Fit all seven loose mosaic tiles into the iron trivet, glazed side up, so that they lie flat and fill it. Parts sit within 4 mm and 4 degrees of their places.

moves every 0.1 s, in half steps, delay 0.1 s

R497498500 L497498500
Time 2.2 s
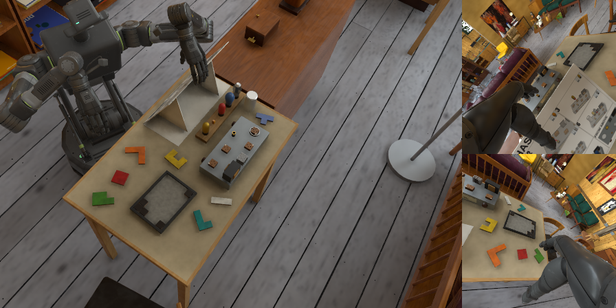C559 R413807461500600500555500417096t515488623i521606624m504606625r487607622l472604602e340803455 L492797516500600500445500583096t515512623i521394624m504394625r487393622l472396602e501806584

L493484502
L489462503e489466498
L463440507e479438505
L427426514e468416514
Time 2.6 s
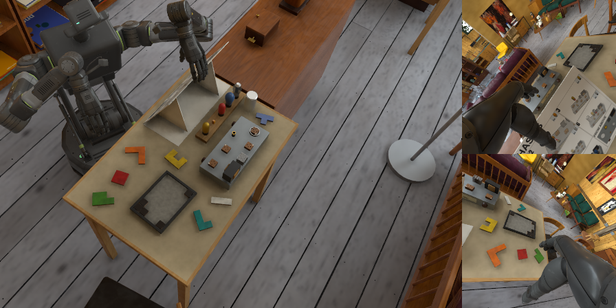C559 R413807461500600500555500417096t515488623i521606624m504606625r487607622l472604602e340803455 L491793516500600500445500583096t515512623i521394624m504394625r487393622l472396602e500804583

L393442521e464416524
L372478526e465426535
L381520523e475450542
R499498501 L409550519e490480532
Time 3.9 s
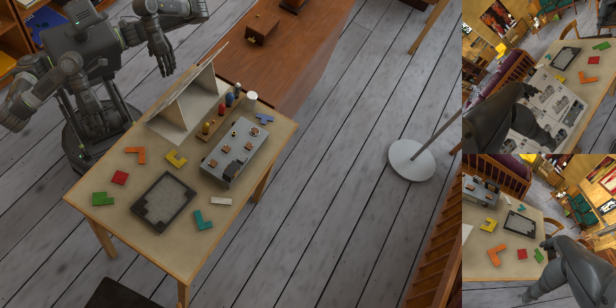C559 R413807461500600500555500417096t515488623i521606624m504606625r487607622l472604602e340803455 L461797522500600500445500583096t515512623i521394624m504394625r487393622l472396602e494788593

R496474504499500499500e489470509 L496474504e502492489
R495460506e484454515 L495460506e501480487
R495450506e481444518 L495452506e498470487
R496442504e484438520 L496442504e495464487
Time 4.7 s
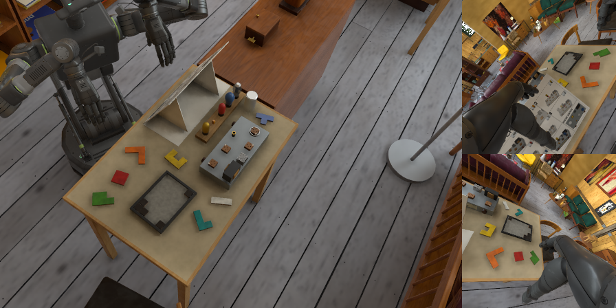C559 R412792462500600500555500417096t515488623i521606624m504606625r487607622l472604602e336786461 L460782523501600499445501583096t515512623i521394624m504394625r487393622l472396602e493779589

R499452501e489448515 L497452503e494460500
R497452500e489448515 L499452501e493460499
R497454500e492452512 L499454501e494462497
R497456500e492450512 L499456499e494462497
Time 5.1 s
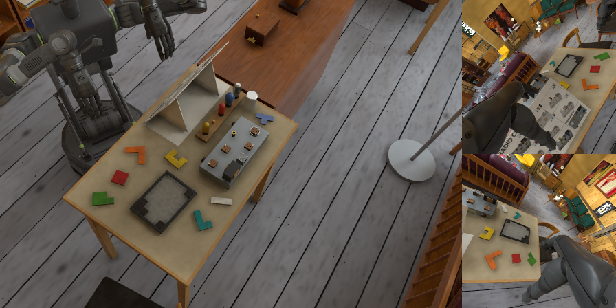C559 R412783462500600499555499417096t515488623i521606624m504606625r487607622l472604602e334776464 L460773523501600499445502583096t515512623i521394624m504394625r487393622l472396602e492771589

R500454500e493448513 L499454499e494460497
R500454500e493450513 L499454499e494460497
R499456499e495452512 L499454501500500500500e496462496
R497456500500500500500e493450510 L500454500e496462496
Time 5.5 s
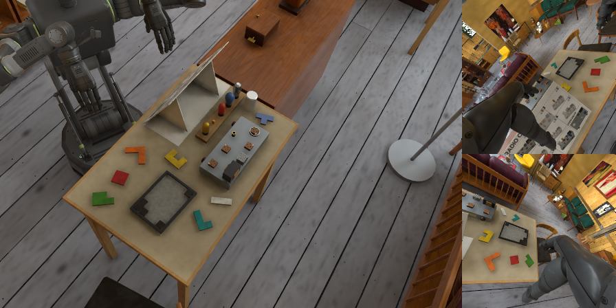C559 R413775462500600499555499417096t515488623i521606624m504606625r487607622l472604602e332766466 L460765523501600499445501583096t515512623i521394624m504394625r487393622l472396602e491764589

R499454499e495448509 L499454499501500501500e495462493
R500452500e496448510 L499452499e495462490
R499454499501500501500e498450509 L499454499e495464490
R497462500e495454506 L500462500e498466496
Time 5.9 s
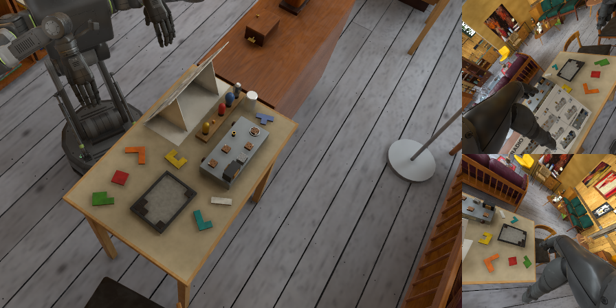C559 R413766461500600499555499417096t515488623i521606624m504606625r487607622l472604602e331757468 L461756523500600499445500583096t515512623i521394624m504394625r487393622l472396602e490756588

R499474501e494464503 L499474501e501472501
Re496480502
R499496501 L497496500
hold
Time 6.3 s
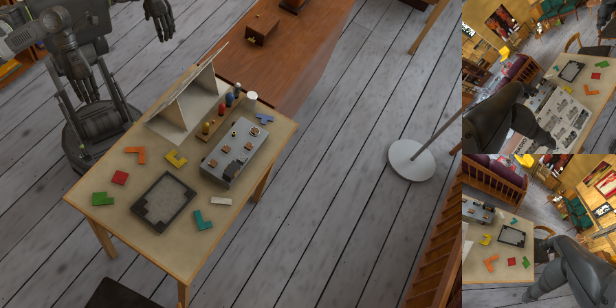C559 R413761461500600500555500417096t515488623i521606624m504606625r487607622l472604602e330749469 L461751522500600500445500583096t515512623i521394624m504394625r487393622l472396602e490751588

hold
hold
hold
L497496503 B502500500
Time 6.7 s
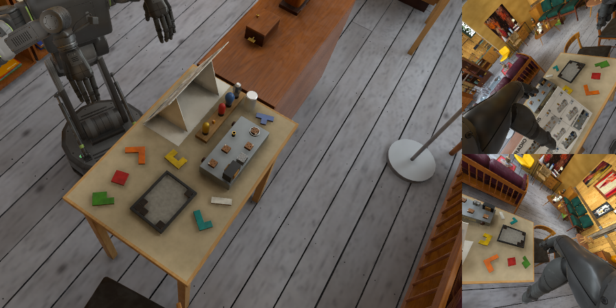C559 R413761461500600500555500417096t515488623i521606624m504606625r487607622l472604602e330749469 L461751522500600500445500583096t515512623i521394624m504394625r487393622l472396602e490752587

B509500500
R499498499 B519500500
B530500500
B539500499
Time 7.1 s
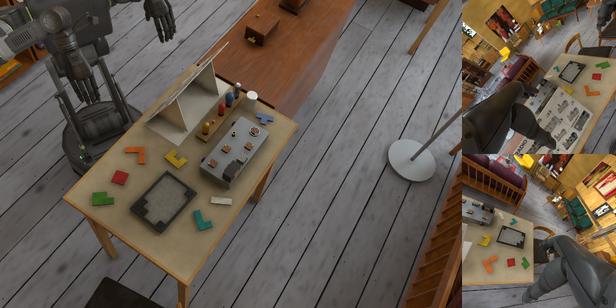C559 R414760459500600499555500417096t515488623i521606624m504606625r487607622l472604602e332749466 L462751521500600499445501583096t515512623i521394624m504394625r487393622l472396602e492751584

B547500499
B554500499
B557500500
B558499500
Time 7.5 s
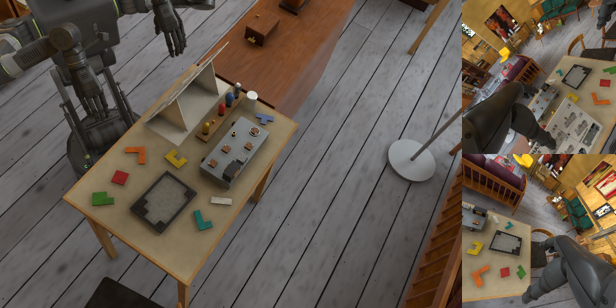C559 R425761442500600500555500416096t515488623i521606624m504606625r487607622l472604602e343750450 L473751503500600499445501584096t515512623i521394624m504394625r487393622l472396602e502752568

B559499499
B557500499
B552500499
B545500500
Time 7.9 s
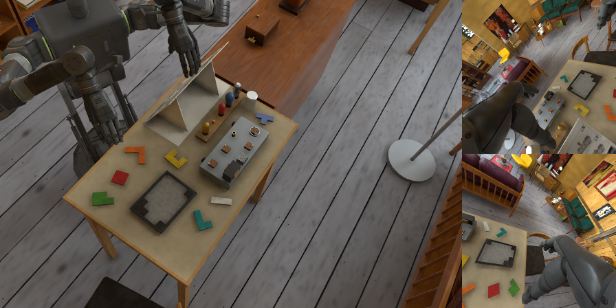C559 R437761424500600500555500416096t515488623i521606624m504606625r487607622l472604602e356749430 L485751485500600500445500584096t515512623i521394624m504394625r487393622l472396602e515751548

B536500500
B528500500
B518500499
hold
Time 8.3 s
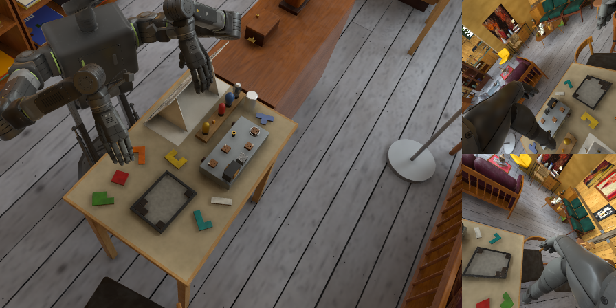C559 R447761407499600500555500416096t515488623i521606624m504606625r487607622l472604602e364749416 L495751468500600500445500584096t515512623i521394624m504394625r487393622l472396602e524751534

hold
hold
hold
hold
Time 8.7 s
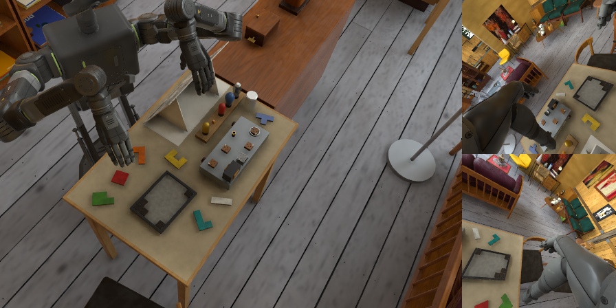C559 R447761407500600500555500416096t515488623i521606624m504606625r487607622l472604602e365749415 L496751468500600499445501584096t515512623i521394624m504394625r487393622l472396602e525751533

R501500496 L501500496
hold
Ri501500500r500489501l500498501
Ri502500500m501500500r500458494l502476507
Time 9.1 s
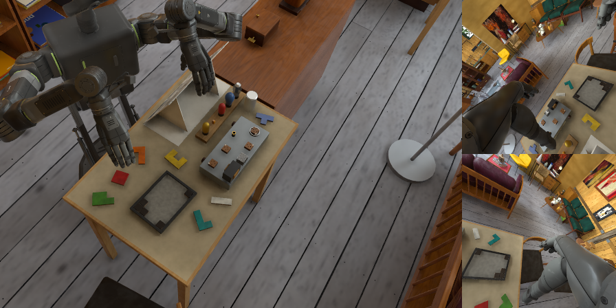C559 R448761406499600500555500416096t515488623i521606624m504606625r487607622l472604602e365749415 L496751467500600500445500584096t515512623i521394624m504394625r487393622l472396602e525751532

Ri502500500m502500500r502437467l506446496
Rm502500500r503452448l507440467
Rl505464455
Rl501491467
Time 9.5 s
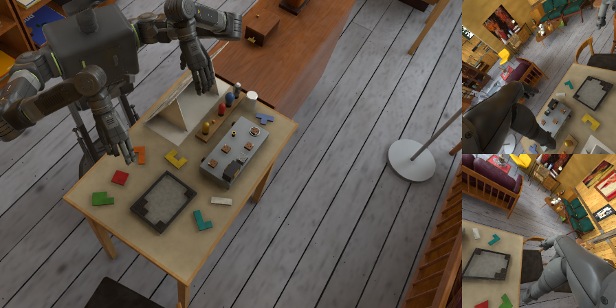C559 R448761406500600500555500416096t515488623i523605624m506606625r489542588l477547595e365749415 L496751468500600499445501584096t515512623i521394624m504394625r487393622l472396602e525751532

Rl500501486
Ri500498501r500500495l500501495
R496512504500502500500t500506501i500491501m500494500l500501497
R490532507499506499500t500511501i500486501m500488500
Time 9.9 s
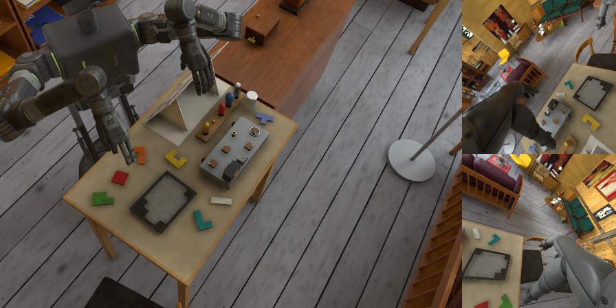C559 R448761406500600500555500416096t515488623i523605624m506606625r490540569l479538561e365749415 L496751467500600500445500584096t515512623i521394624m504394625r487393622l472396602e525751532

R485560508499528499500t500511501i501489500m500488500e481504497
R476582505499556499500t500506500i501497500m500495500e480478506
R469588504499580499500t500505500i500499500m500495500e492450520
R465578506500592500500t500505501i500498500m500498500e511432532
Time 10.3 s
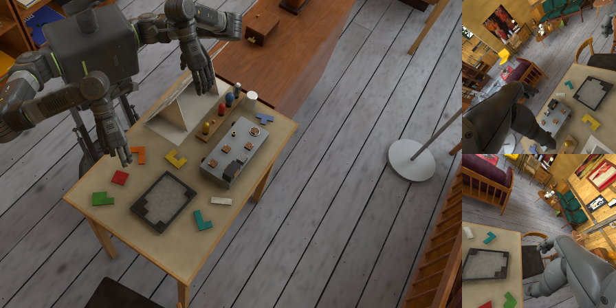C559 R445771407500600499539499408078t515500624i524591626m506594625r490540566l478539560e362749414 L496751467500600500445500584096t515512623i521394624m504394625r487393622l472396602e525751532

R463562504500598500500t500512501i499493500m500494500r500501498l501500498e531424543
R462554503499602501500t500503500i499500500m500499500r500501500l501500500e544424549
R462550503497604500500t500507500i500498500m500496500r500500499l500500499e553430554
R462546503497602500500t500495499i501503500m500501500r500500501l500500501e557438556
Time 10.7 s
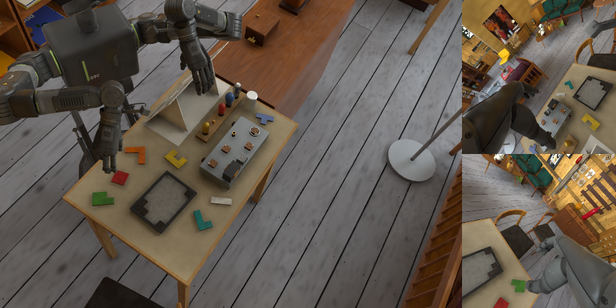C559 R439785408500600499477499403065t515509625i523587626m506589625r490540565l479539559e366736422 L496751468500600500445500584096t515512623i521394624m504394625r487393622l472396602e525751532

R460544502500602500500e556462543
R460544502500604500500e549496518
R462546500500602500500e537522496
R462548500500600500500t500499500e526532483
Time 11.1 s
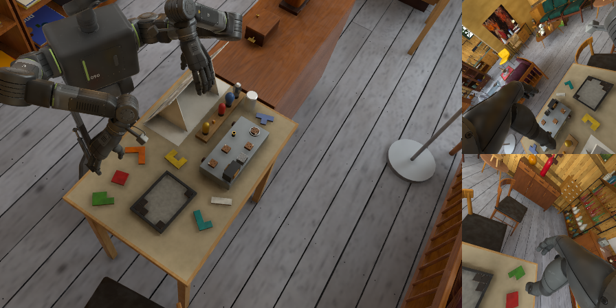C559 R432795408499600499420498439071t515504624i524590626m506590625r490540566l479539560e377728429 L496751468500600499445500584096t515512623i521394624m504394625r487393622l472396602e525751532

R462550500500600500500e515536478
R462552503500602500500e502538474
R461558504501602499500e484548464
R459562503501600499500
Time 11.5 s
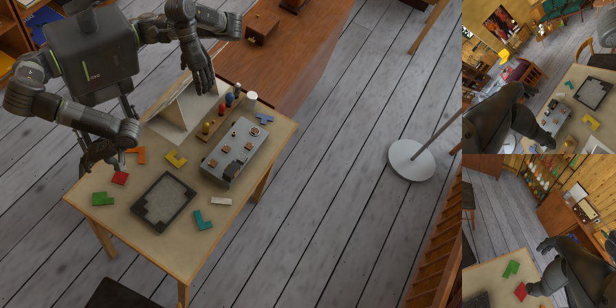C559 R425805408498600500400498503072t515503624i524590626m506590625r490540566l479539560e380735426 L496751467500600500445500584096t515512623i521394624m504394625r487393622l472396602e525751532

R459572500501600499500
R460582502500600500500e449558458
R462598503500600500500e430578452
R462614503501598501500e412600451
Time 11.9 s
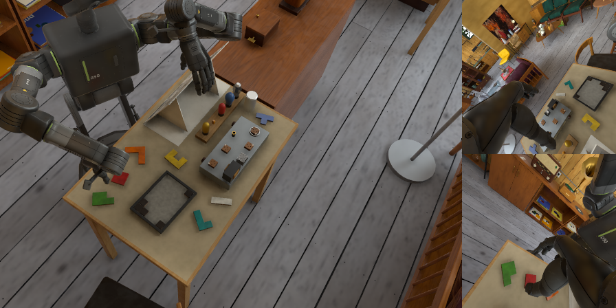C559 R418818409499600501423499564072t515503624i524590626m506590625r490540566l479539560e373745418 L496751467500600499445500584096t515512623i521394624m504394625r487393622l472396602e525751532

R466626501501586499500e416608458
R472632501501570499500e429608470
R482622502499546499500
R489606503499528499500
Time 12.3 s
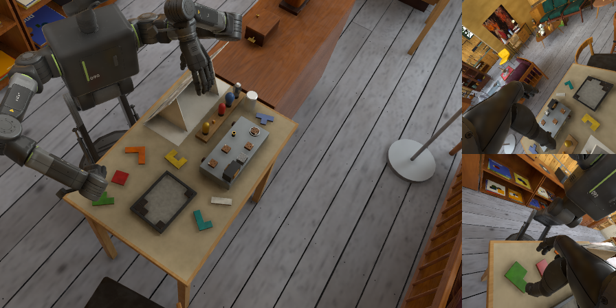C559 R412839409499600502467498594072t515503624i524590626m506590625r490540566l479539560e358764410 L496751467500600499445500584096t515512623i521394624m504394625r487393622l472396602e525751532

R497584503499514499500
R497562503
R499538501
hold
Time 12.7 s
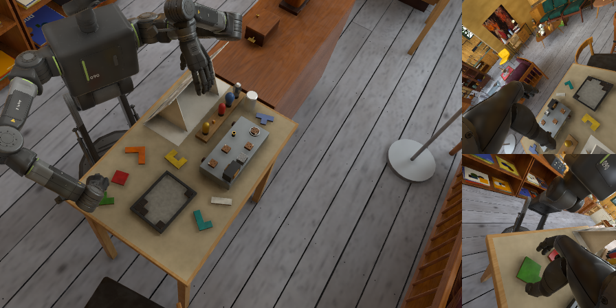C559 R410860409500600502485498599072t515503624i524590626m506590625r490540566l479539560e357775409 L496751467500600500445500584096t515512623i521394624m504394625r487393622l472396602e525751533

hold
R499498501500500500500
hold
R499500501t500504500i500498500m500497500
R499506501i500496500m500496500
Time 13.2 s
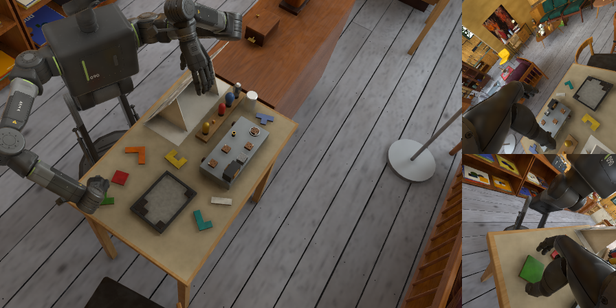C559 R410862409500600502485498599072t515503624i524590626m506590625r490540566l479539560e357776409 L496751467500600499445500584096t515512623i521394624m504394625r487393622l472396602e525751533

R499514501
R499522501t500504500i499500500
R499522501t500508500i499498500m500496500r500500498l500500498
R499514501t500505500i500495500m500495500r499500500l500499500
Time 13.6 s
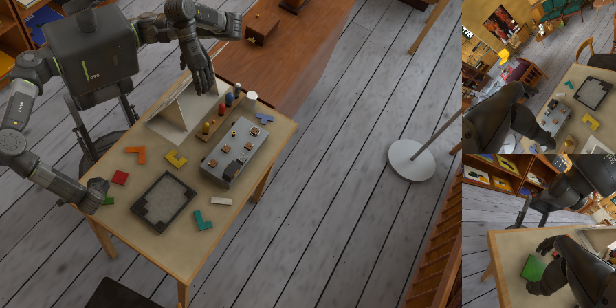C559 R410865409500600502485498599064t515508624i524587626m506586625r490540566l479539560e358778409 L496751467500600500445500584096t515512623i521394624m504394625r487393622l472396602e525751533

R499506501500502500500t500499500i500490500m500495500r500500501l500500501
Ri500495500m500495500r500500501
Ri500495500m500495500
R499500501t500501500i500499500m500499500
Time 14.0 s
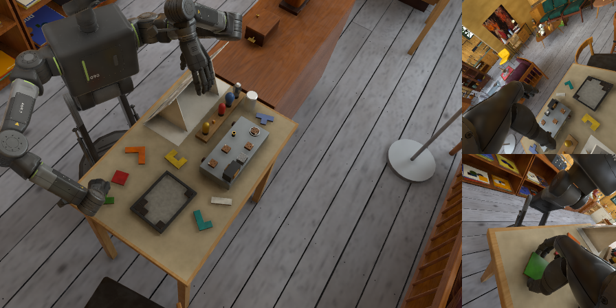C559 R410867409500600502486498599054t515511624i523580626m506580625r490540566l479539560e358779409 L496751467500600499445500584096t515512623i521394624m504394625r487393622l472396602e525751533

Rt500507500i500497499m500499499r500500499l500500499
Rt500512499i500496499m500497499r500500497l501500497
Rt501514499i500494499m500495499
Rr500500497l501501497
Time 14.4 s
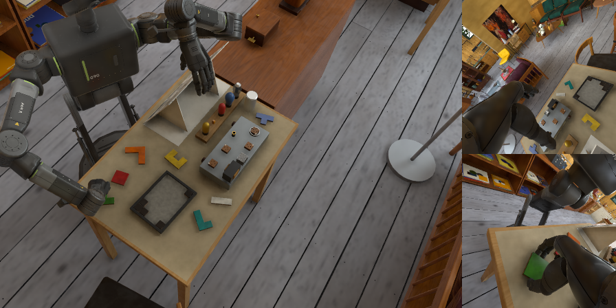C559 R410867409500600501486499599051t515512624i524578625m506578625r490540564l479539558e358779409 L496751467500600500445500584096t515512623i521394624m504394625r487393622l472396602e525751533

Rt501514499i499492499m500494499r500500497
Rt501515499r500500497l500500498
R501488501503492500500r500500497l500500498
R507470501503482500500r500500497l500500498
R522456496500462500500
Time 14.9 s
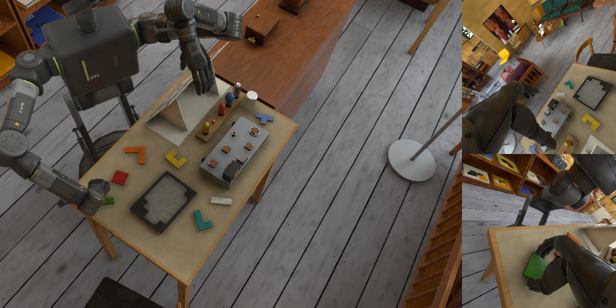C559 R410867409500600501485499599050t515512624i524578625m506578625r490540561l479540555e358779409 L496751467500600500445500584096t515512623i521394624m504394625r487393622l472396602e525751533

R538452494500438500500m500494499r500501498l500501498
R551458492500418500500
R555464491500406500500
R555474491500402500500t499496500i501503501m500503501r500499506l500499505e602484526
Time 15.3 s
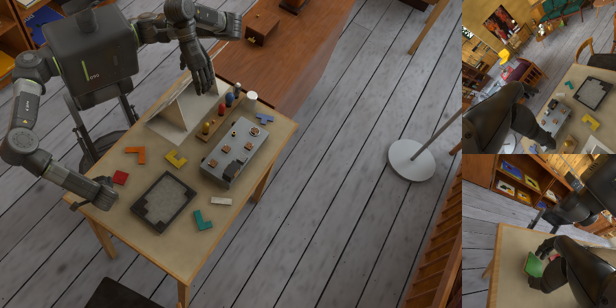C559 R417859408499600502450498587036t516522624i523573625m506573624r490541558l478541552e370776410 L496751467500600500445500584096t515512623i521394624m504394625r487393622l472396602e525751533

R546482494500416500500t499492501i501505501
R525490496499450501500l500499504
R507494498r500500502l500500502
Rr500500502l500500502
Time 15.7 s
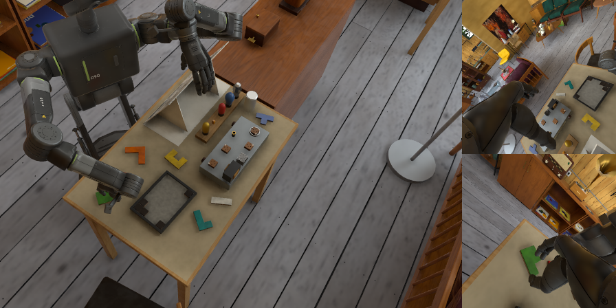C559 R426855406498600502413498549042t515519624i524575625m506576625r490540563l478540557e385773414 L496751468500600499445500584096t515512623i521394624m504394625r487393622l472396602e525751533

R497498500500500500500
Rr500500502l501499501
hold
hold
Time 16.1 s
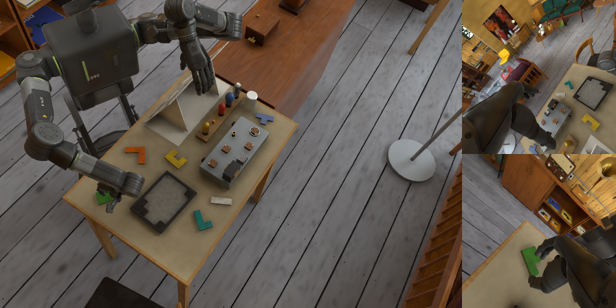C559 R426855406498600502412497548043t515518624i524576625m506576625r491540566l479539559e385773414 L496751467500600499445500584096t515512623i521394624m504394625r487393622l472396602e525751532

hold
hold
R490504505500514500500t500494500i500506500m500505500
R483510509499530499500t500489500i500511500m500511500
R472516515499552499500t500487500i500513500m500513500
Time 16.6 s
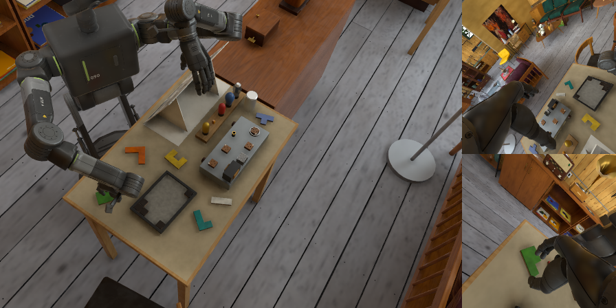C559 R425856407498600502415497552050t515515625i524579625m506579625r491540566l479539559e385773414 L496751468500600499445500584096t515512623i521394624m504394625r487393622l472396602e525751533

R465514520499568499500
R465514520500572500500
R470514518501564499500
R475520515501548499500
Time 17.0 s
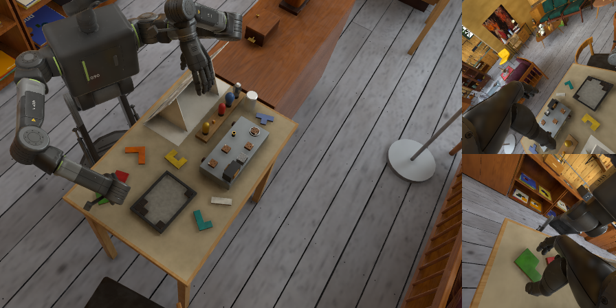C559 R420858409499600501439498580071t515504625i524590625m506590625r491540566l479539559e375775411 L496751467500600499445500584096t515512623i521394624m504394625r487393622l472396602e525751533

R482522511501532499500
R492514506500516500500
R497504503
hold
